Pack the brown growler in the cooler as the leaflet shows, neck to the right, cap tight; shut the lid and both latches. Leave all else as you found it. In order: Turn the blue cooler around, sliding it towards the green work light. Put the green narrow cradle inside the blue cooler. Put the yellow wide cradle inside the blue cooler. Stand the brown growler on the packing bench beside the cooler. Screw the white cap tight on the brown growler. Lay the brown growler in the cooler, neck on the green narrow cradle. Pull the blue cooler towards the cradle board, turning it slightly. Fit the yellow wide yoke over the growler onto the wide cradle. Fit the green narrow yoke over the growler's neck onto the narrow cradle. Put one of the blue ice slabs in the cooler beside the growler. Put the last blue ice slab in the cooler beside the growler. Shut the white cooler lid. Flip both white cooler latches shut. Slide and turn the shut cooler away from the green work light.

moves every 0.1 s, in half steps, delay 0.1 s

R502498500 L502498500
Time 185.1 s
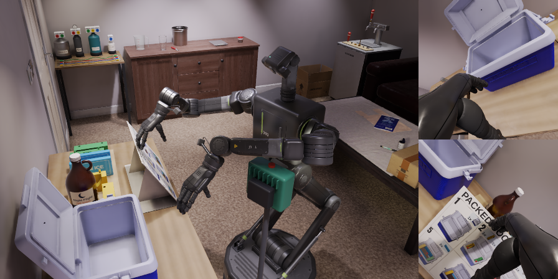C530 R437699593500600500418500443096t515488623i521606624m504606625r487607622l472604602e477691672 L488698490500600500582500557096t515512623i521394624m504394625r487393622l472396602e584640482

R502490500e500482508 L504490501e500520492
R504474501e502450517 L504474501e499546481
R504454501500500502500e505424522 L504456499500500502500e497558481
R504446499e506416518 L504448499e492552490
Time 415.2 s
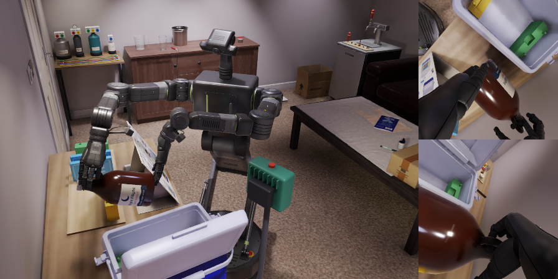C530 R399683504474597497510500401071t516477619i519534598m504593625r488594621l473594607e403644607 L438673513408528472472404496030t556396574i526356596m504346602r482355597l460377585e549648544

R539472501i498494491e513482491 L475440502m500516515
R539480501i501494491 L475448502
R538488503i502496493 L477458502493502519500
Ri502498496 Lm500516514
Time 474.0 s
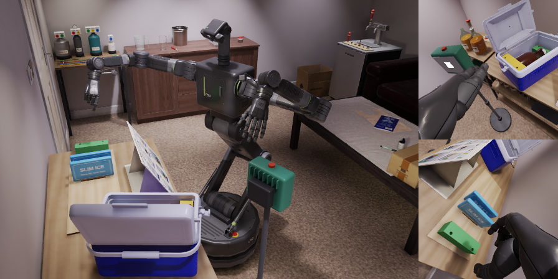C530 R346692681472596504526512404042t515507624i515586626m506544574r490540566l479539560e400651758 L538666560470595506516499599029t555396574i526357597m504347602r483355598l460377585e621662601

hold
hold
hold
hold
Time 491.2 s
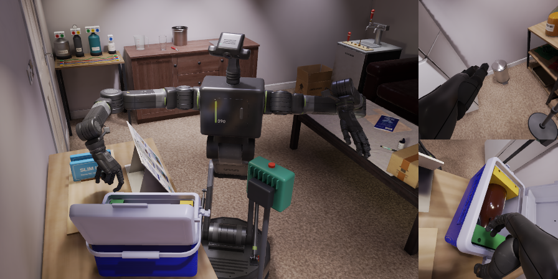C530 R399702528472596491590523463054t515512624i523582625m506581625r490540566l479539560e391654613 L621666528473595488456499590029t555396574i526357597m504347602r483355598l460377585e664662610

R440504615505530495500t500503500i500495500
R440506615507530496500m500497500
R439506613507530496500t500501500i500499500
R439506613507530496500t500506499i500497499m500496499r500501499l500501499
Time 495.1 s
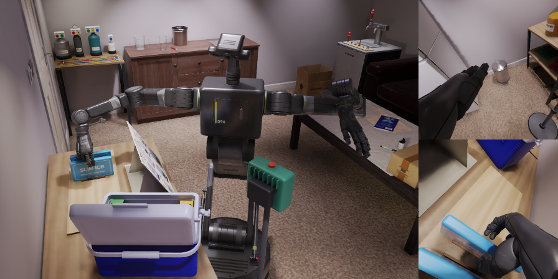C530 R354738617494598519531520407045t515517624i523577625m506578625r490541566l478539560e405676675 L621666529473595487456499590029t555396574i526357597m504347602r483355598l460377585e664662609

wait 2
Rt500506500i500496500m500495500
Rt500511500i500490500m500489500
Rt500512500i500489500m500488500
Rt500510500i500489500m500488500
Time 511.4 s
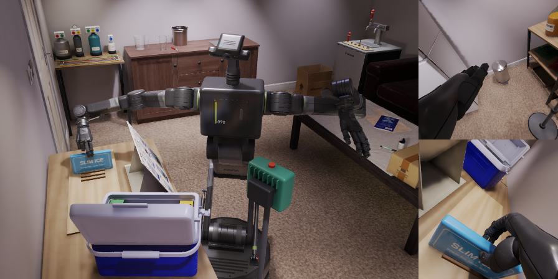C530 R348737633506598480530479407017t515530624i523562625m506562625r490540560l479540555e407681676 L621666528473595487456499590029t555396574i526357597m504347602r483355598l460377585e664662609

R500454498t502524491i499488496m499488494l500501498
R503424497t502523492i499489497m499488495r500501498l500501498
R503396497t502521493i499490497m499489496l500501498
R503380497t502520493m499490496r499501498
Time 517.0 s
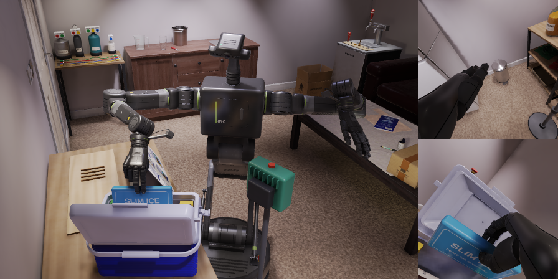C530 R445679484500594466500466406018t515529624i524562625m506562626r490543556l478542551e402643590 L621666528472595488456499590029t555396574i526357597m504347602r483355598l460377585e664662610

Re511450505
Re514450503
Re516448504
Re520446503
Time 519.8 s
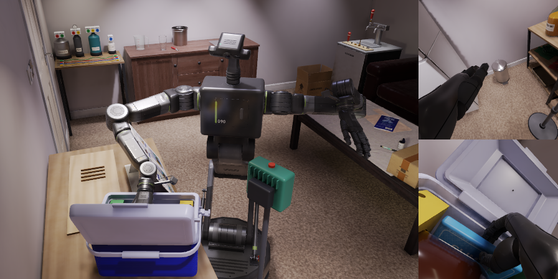C530 R445724480499587450499450413018t515529624i524563625m506562626r490543556l478542551e403663585 L621666528472595488456499590029t555396574i526357597m504347602r483355598l460377585e664661610

hold
R500498500t502514496i499493498m500492496
Rt500503499i500498499m500498499
Rt500499500i500501500m500501500
Rt500499500i500502500m500502500
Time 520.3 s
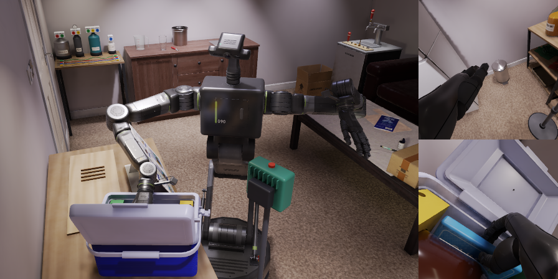C530 R445724480499587450500450413020t515527624i524562625m507562626r490543556l478542551e403664585 L621666528472595488456499590029t555396574i526357597m504347602r483355598l460377585e664661610

Rt500500499i500503500m500503500
Rt500498500i500504500m500505500
Rt500498500i500504500m500506500
R498500500
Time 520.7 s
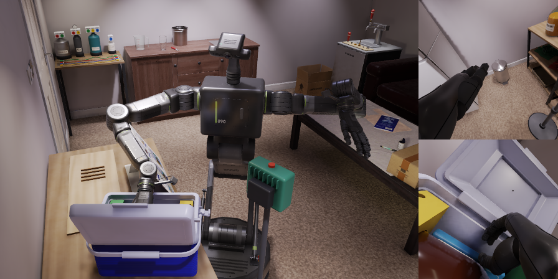C530 R445723480499586450499450414024t515526624i524567625m507564625r490543556l478542551e403664585 L621666528472595487456499590029t555396574i526357597m504347602r483355598l460377585e664661610

Ri500501500m500506501
Rm500507502
R498496500
R499484506498500500500m499508502
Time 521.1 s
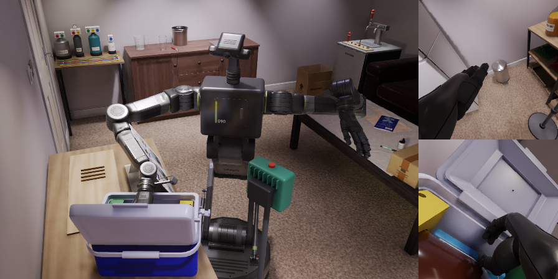C530 R445723480499586450499450414026t515525624i524568625m507565625r490543556l478542551e403664585 L621666528472595487456499590029t555396574i526357597m504347602r483355598l460377585e664661610

R499468514
R498446524504500501500
R498424533512500501500m500502500e485434525
R499404537521500499500m501499499r500498504l501498503e492406525 Le500498500
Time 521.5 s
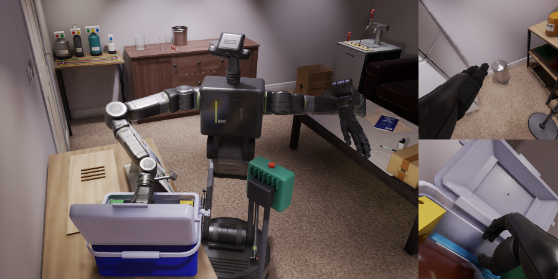C530 R445716484499587450500450413029t515525624i524568625m506572627r490543556l478542551e401657589 L621666528472595488456499590029t555396574i526357597m504347602r483355598l460377585e664661610

R499398539531500500500m501497499r500499503l500499503e500392525
R500404543539500500500t500500501m500497499r500498507l500499504
R502416550546500499500r500500504l500499502e509422521
R504416557552500499500r500500504l501497504e506450516
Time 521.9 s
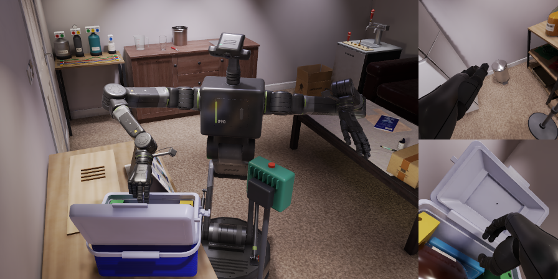C530 R445695494499597474499474403028t515525624i524568625m506569626r490541562l478540555e401638594 L621666528472595487456499590029t555396574i526357597m504347602r483355598l460377585e664662610

R504422565556500498500r500500502l501498503e511460507
R505432561552498499500m500499500r500500502l500500504
R504442550544498499500r500500502l500500501
R503466530529498499500r500499502l500500501
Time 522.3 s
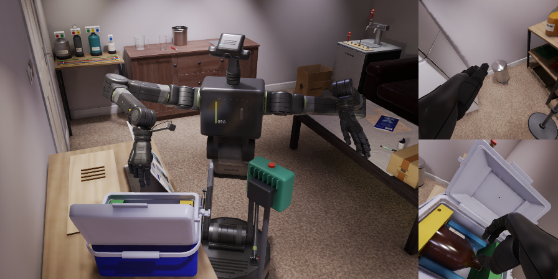C530 R446681508500600508499508400028t515525625i524568625m506568626r490541565l479539559e403630595 L621666528472595487456499590029t555396574i526357597m504347602r483355598l460377585e664662610

hold
R498498501
hold
hold
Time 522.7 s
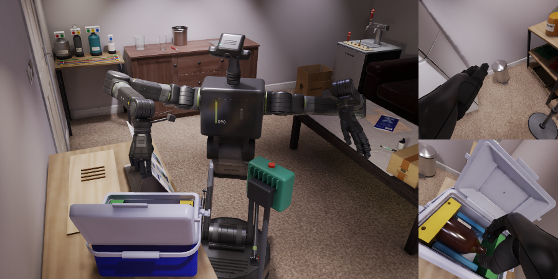C530 R446679509500599514500514401028t515525625i524568625m506568626r490540566l479539559e404629594 L621666528472595488456499590029t555396574i526357597m504347602r483355598l460377585e664662610

hold
hold
R499502498
hold
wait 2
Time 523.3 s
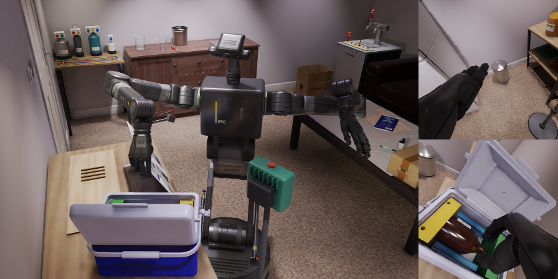C530 R446679509500599514500514401028t515525625i524568625m506568626r490540566l479539559e404629594 L621666528472595488456499590029t555396574i526357597m504347602r483355598l460377585e664662610

Lt502501500i500501501
Lt517515510i500507508m501505506r500507506l500501501
Lt522543527i498521519m501518515r501540522l501515511
Lt504572543i498531523m502535521r505586508l509557516
Lt463589541i498524516m502534515r507593466l517579489
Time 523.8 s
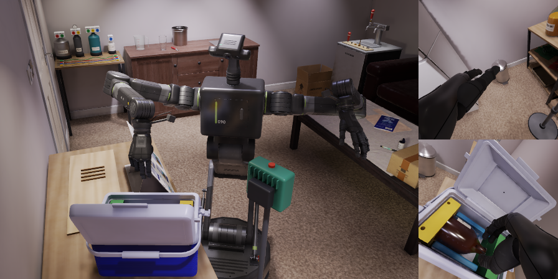C530 R446679509500599514500514401028t515525625i524568625m506568626r490540566l479539559e404629594 L621666528472595488456499590057t573449609i525381618m506373620r486422617l465415603e664662610

Lt441577523m501527508r506561447l515563463
Lt450547506i499508504m500514503l513527463
Lt478517499i500506503m500507502l506503482
Lt494508498i500505502r500500496l502500493
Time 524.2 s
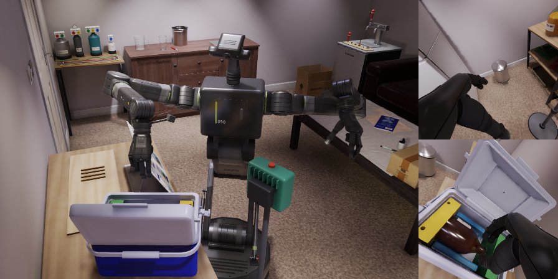C530 R446679509500599514500514401028t515525625i524568625m506568626r490540566l479539559e404629594 L621666528472595487456499590096t518509624i524392623m506392625r490460567l478461564e664662610

Lt497504499
L498498500l500500498
L495496497500500502500l500500499
L486490488497500505500
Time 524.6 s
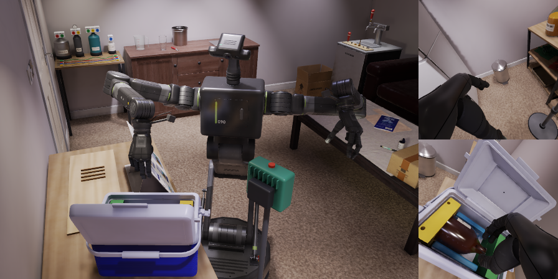C530 R446679509500599514500514401028t515525625i524568625m506568626r490540566l479539559e404629594 L621666528472595487456499590096t516512623i524397625m506393626r490460566l479461560e664662609

L477482478493500511500l500500499
L467474469489502518500
L456468462488502524500
L445460455486502530500
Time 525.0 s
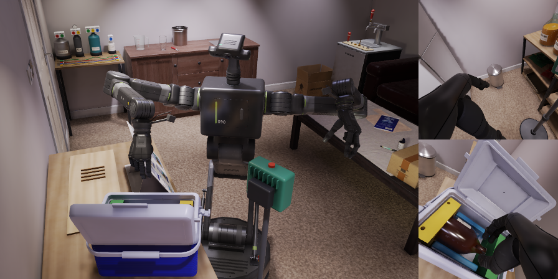C530 R446679509500599514500514401028t515525625i524568625m506568626r490540566l479539559e404629594 L613660521459589481457499590096t515512623i524397625m506393626r490460566l479461560e664660606

L434450451485502535500
L425438446484502541500
L417430444484502548500
L407420444486504556500
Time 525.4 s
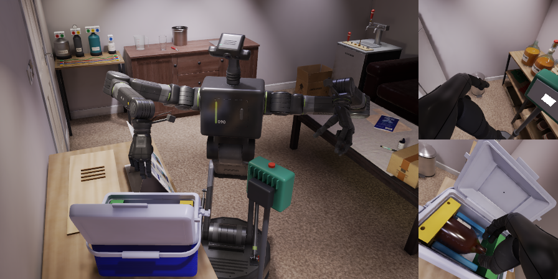C530 R446679509500599514500514401028t515525625i524568625m506568626r490540566l479539559e404629594 L599649511438574474458497591096t515512623i524397625m506393626r490460566l479461560e662655597

L398408446488506563500
L393396451491508570500
L392388454494510575500
R498498501 L393382459497514580500e468466436
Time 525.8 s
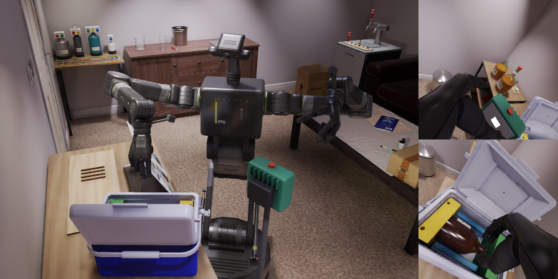C530 R446679509500599514500514401028t515525625i524568625m506568626r490540566l479539559e404629594 L577628500410535475468485593096t515512623i524397625m506393626r490460566l479461560e658649584

L395374466501516585500
L400368473509518589500
L407366477514524592500e450472428
L417366479517528595500e445470431
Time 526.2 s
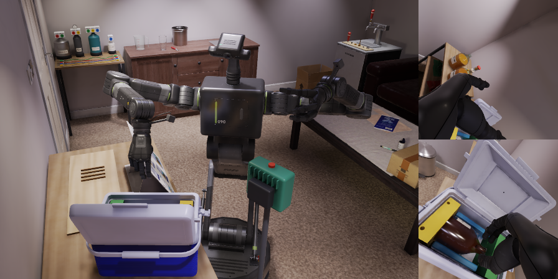C530 R446679509500599514500514401028t515525625i524568625m506568626r490540566l479539559e404629594 L554596493405470490501466594096t515512623i524397625m506393626r490460566l479461560e649643570

L428366482521532598500
L440376485525536597500
L454386484528540596500
L465398483528544596500e424480440
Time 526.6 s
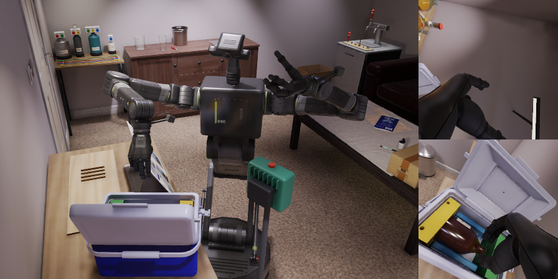C530 R446679509500599514500514401028t515525625i524568625m506568626r490540566l479539559e404629594 L544572490437423499542465584096t515512623i524397625m506393626r490460566l479461560e636639556

L474410479530546596500e421480445
L481426479528548594500e416484448
L488444474526550593500e413492452
L492464473523550590500e412492457
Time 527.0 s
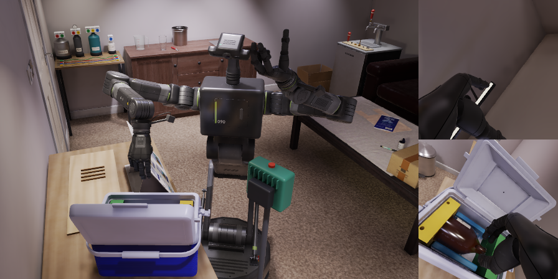C530 R446679509500599514500514401028t515525625i524568625m506568626r490540566l479539559e404629594 L542556485497400493582493557096t515512623i524397625m506393626r490460566l479461560e619636545

L495480472521550588500e412496464
L495496472520548585500e409500467
L494510476515544580500e414500474
L493522480512542577500e415500479
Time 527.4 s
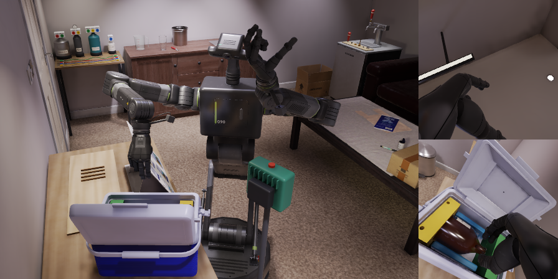C530 R445679509500599514500514401028t515525625i524568625m506568626r490540566l479539559e404629594 L542556477552420469585545527096t515512623i524397625m506393626r490460566l479461560e602635539

L492532484508538574500e418502484
L491540487505534571500e420504488
L490544491502528566500e425504494
L487550495501524562500e429508497
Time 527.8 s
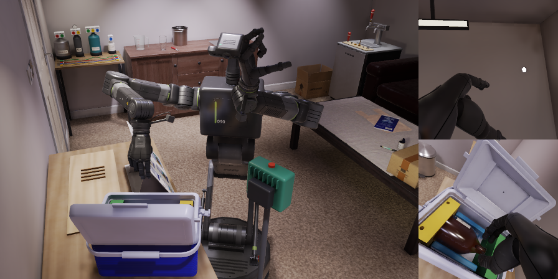C530 R445680509500599514500514401028t515525625i524568625m506568626r490540566l479539559e404629594 L541564473572449454562577513096t515512623i524397625m506393626r490460566l479461560e586635536

L486550499501520556500e433510498
L487548503500516549500e440510500
L488544507497512545500e448504503
L488542507497510538500e455502505
